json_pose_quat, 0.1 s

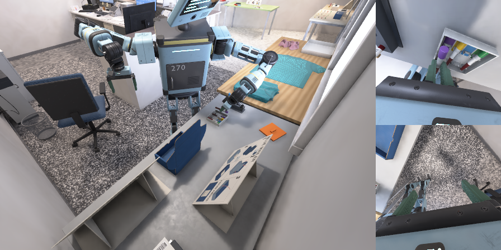R 298 -384 347, 0 0 -100, -1 -100 0, 110. L 253 238 65, -42 -26 -87, 67 -74 -10, 12. Base. Camera 1165 -195 860, -70 13 -70, 19 98 -1
{"right": {"position": [0.298, -0.384, 0.347], "rotation": [0.001, -1.000, 0.003, 0.000], "gripper": 0.110}, "left": {"position": [0.253, 0.238, 0.065], "rotation": [0.045, 0.897, 0.360, -0.254], "gripper": 0.012}, "base": [0.000, 0.000, 0.000]}

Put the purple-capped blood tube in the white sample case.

{"left": {"position": [0.256, 0.233, 0.056], "rotation": [0.083, 0.912, 0.317, -0.249], "gripper": 0.000}}
